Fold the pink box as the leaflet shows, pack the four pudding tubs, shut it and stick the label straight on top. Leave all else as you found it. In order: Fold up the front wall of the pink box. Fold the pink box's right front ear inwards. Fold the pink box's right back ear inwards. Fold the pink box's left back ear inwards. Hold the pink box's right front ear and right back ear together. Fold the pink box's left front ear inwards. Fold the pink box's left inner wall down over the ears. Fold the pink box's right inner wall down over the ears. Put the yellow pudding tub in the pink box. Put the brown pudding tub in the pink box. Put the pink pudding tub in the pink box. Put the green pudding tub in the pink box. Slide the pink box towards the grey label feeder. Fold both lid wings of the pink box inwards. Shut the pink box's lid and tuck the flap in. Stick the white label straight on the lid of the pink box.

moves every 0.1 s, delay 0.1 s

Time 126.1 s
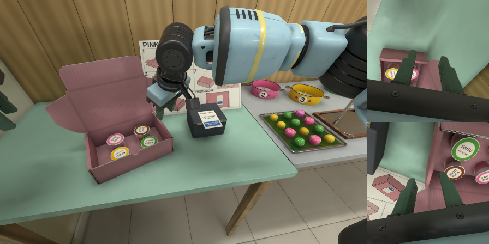C541 R486570343479593530441513420038e573520309 L411550309488597521451476584038e379514233 E484540

R502488504501481494500
R502489503502481493500
R503489504502482493500
R503489504502482494500
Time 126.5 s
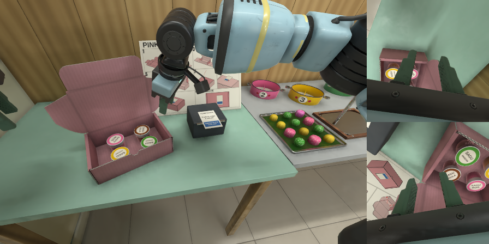C541 R488566344480594527467519408038e572518309 L411550309488597521451476584038e379514233 E484540

R503488504501482494500
R503489503501482494500
R502489504502482494500e496494498
R502489504502481494500
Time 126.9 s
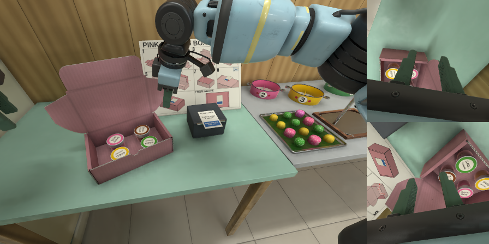C541 R489561346482595524495523403038e571517309 L411550309488597521451476584038e379514233 E484540

R502489504501481493500
R502490505501482493500 L504498506
R501491506502482494500 L511494518
R500491507502482494500 L517490528499500500500
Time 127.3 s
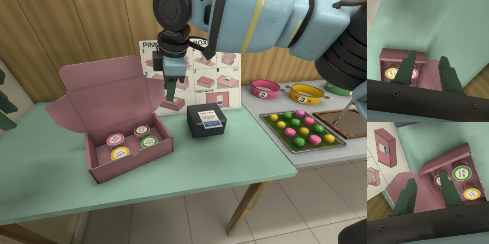C541 R490556348485597521524524406038e568516308 L412550310488597521451476583038e380513234 E484540

R500492508502482494500 L518489532
R495489514501486495500 L512491530e524493524
R488484525 L501495525e517496516
R484482532 L493498520e511499510
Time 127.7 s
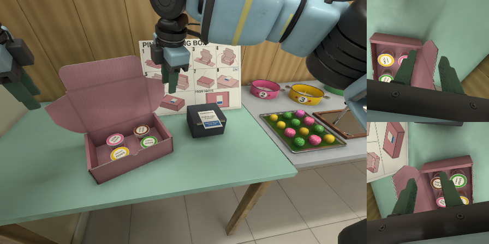C541 R489552352488597520548524416038e563515308 L418546322488597520451477584038e390511245 E484540

R484486529 L493501511
R486490524
R491493517
R496497509
